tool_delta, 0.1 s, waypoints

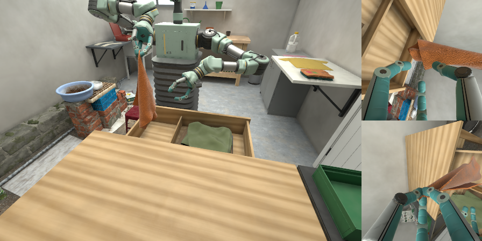R -178 160 737, -12 60 -79, 58 69 43, 0, tips 0 -4 148, 6 4 148, -9 8 147. L -38 367 788, -79 50 -36, -19 -75 -63, 50, tips 0 33 146, 29 -17 147, -29 -17 146. Base. Camera 1358, 0 57 82, 100 -1 0

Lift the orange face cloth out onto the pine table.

R503498502504510509552t500534473i462477458m538475461 L497503505500502499501i500500500m500500500 B500500500
